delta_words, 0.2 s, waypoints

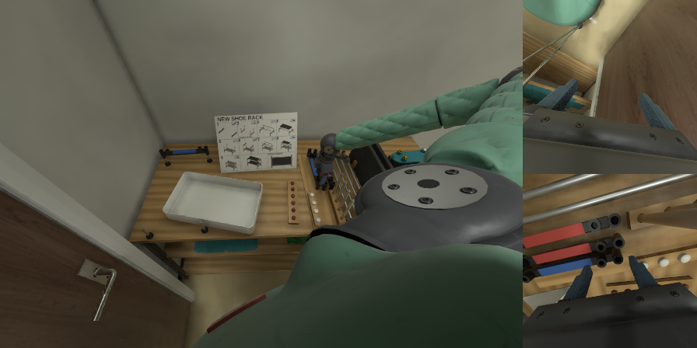R 286 764 628, 0 100 0, 4 0 -100, 66. L -302 956 -183, -25 87 42, -90 -5 -44, 110. Base. Head -38 50. Camera 1652, 0 77 64, 100 0 0

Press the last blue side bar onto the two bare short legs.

R left 1 down 17 L right 0 B500500500 E501500
